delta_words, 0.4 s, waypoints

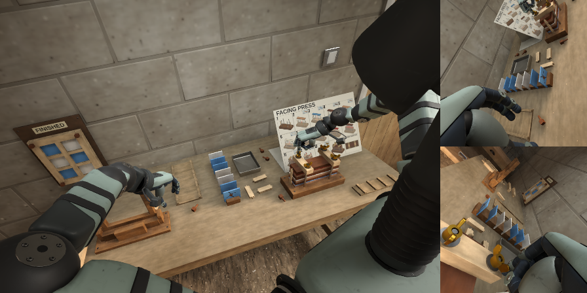R 265 614 718, -21 98 3, -97 -21 10, 0, tips 18 37 68, 14 44 106, 5 37 62, -8 34 55. L -213 506 433, 0 100 0, -44 0 -90, 41, tips 13 -12 105, 20 -66 105, 5 -66 105, -8 -34 55. Base. Camera 779, -7 61 79, 99 12 0

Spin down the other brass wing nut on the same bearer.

R left 5 down 1 near 31 tipaway 0t501501501i500497499m500500500r500500500 L right 1 up 1 tipaway 0 open 1t500500500i500500500m500500500r500500500 B500500500
